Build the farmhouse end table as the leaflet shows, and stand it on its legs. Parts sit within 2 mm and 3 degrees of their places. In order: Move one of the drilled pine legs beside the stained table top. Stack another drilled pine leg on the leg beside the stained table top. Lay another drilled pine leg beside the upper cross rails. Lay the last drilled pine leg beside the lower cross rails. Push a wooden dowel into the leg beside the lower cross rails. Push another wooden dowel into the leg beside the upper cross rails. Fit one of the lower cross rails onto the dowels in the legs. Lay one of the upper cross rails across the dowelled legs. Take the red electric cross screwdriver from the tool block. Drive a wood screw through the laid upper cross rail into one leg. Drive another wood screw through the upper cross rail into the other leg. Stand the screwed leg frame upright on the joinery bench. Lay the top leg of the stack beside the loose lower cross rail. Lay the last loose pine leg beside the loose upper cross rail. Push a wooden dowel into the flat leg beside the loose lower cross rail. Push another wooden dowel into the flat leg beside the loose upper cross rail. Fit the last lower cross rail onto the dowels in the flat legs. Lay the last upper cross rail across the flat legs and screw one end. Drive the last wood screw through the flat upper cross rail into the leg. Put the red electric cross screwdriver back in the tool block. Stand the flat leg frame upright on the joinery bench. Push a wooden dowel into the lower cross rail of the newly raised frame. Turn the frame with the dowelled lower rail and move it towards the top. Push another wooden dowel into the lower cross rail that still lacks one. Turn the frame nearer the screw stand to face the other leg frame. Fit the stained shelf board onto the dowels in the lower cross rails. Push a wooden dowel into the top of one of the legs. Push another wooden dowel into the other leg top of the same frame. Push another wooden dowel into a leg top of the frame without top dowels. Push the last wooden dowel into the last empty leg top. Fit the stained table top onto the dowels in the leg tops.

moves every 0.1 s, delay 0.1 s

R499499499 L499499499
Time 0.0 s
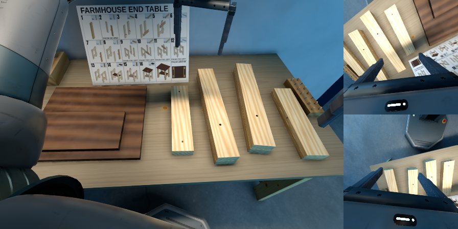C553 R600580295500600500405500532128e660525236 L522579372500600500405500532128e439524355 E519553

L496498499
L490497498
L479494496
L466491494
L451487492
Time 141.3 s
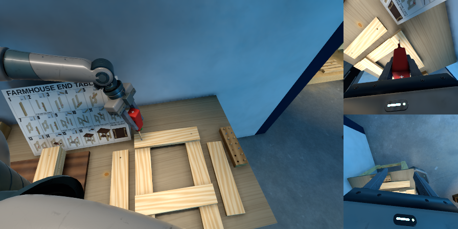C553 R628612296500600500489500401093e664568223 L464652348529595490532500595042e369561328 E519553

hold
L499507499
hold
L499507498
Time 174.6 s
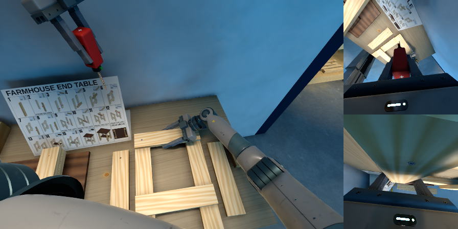C553 R488692353419557490515504401077e577631283 L442577358530595490532500595042e360541314 E519553

R498430515519500503500e524497497
R498427516519500504500
R498427516520500504500
R498428517520499504500
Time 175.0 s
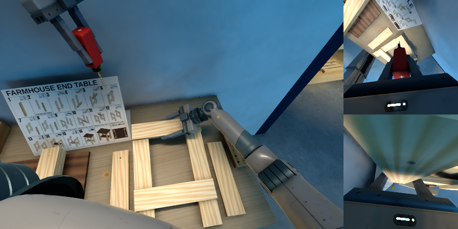C553 R487674357417556500514522403077e585630282 L442577358530595490532500595042e360541314 E519553

R498427516520499504500
R497428516521499504500
R497429516521499504500
R498431516521499504500
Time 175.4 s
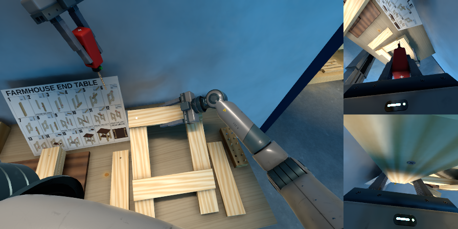C553 R487653363416553512513542410076e590627284 L442577358530595490532500595042e360541314 E519553

R498431514522499504500
R499433506522499504500
R501434495523500504500
R504440478522499504500
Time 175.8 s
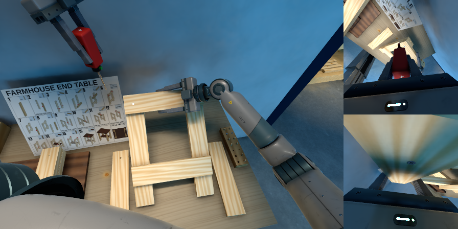C553 R486633367414546523512561422076e594624285 L442577358530595490532500595042e360541314 E519553

R506446463521499504500
R507452452520498504500
R508457447519498504500
R508460445519498503500
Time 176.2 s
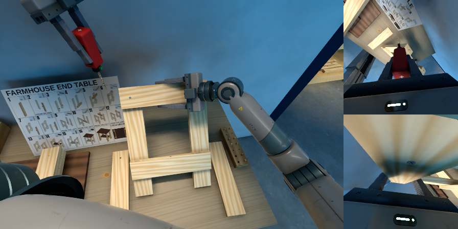C553 R487617357413537533509577437076e601627278 L442577358530595490532500595042e359541314 E519553

R508465443518498503500
R509468440518498503500
R509470440518498503500
R508470447518498503500
